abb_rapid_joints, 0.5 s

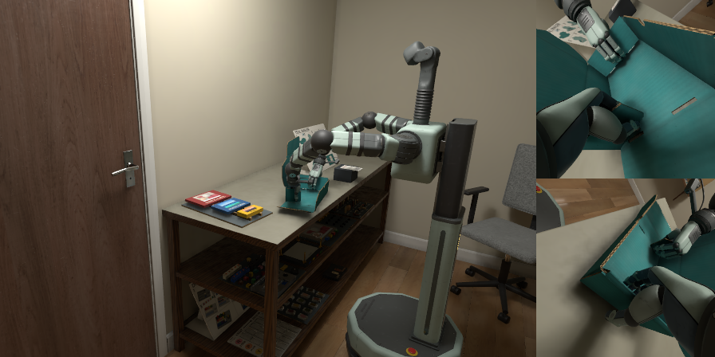R joints 100 20 56 75 36 -25 -119, 551 -88 812, 11 -21 -97, -3 98 -21, 45, tips 13 10 105, 18 67 105, 3 69 105, -10 69 102. L joints 98 32 49 81 16 -20 -96, 556 122 797, 0 -1 -100, -38 93 -1, 0, tips 16 -27 103, 18 -37 104, 4 -35 104, -9 -35 99. Torso joints 697. Base. Camera -232 1632 1413, 51 -81 -29, -84 -54 2
T_ROB_R: MoveAbsJ [99.6,20.2,55.7,75.0,36.3,-24.8,-118.9], vmax, fine, tool0;
T_ROB_R: g_MoveTo 45.5;
T_ROB_R: Set_thumb [12.8,10.1,104.7];
T_ROB_R: Set_index [18.1,67.3,105.5];
T_ROB_R: Set_middle [3.2,69.1,105.2];
T_ROB_R: Set_ring [-10.3,68.5,101.9];
T_ROB_L: MoveAbsJ [98.1,31.7,49.2,80.8,16.3,-20.5,-96.0], vmax, fine, tool0;
T_ROB_L: g_MoveTo 0.0;
T_ROB_L: Set_thumb [15.6,-27.3,102.6];
T_ROB_L: Set_index [17.6,-36.6,103.5];
T_ROB_L: Set_middle [3.9,-35.1,104.0];
T_ROB_L: Set_ring [-9.5,-34.5,99.4];
Set_torso [697.4];
Set_base [0.0,0.0,0.0];

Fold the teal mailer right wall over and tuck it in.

T_ROB_R: MoveAbsJ [95.0,24.9,57.6,73.0,28.1,-30.8,-123.7], vmax, fine, tool0;
T_ROB_R: g_MoveTo 36.1;
T_ROB_R: Set_thumb [12.9,20.9,104.7];
T_ROB_R: Set_index [17.1,66.6,105.5];
T_ROB_R: Set_middle [3.2,69.8,105.1];
T_ROB_R: Set_ring [-10.3,68.4,101.9];
T_ROB_L: MoveAbsJ [98.0,31.7,49.2,80.8,16.2,-20.4,-96.1], vmax, fine, tool0;
T_ROB_L: Set_thumb [18.0,-61.3,83.2];
T_ROB_L: Set_index [13.4,-15.4,89.4];
T_ROB_L: Set_middle [5.4,-23.7,95.6];
T_ROB_L: Set_ring [-9.1,-32.7,99.0];
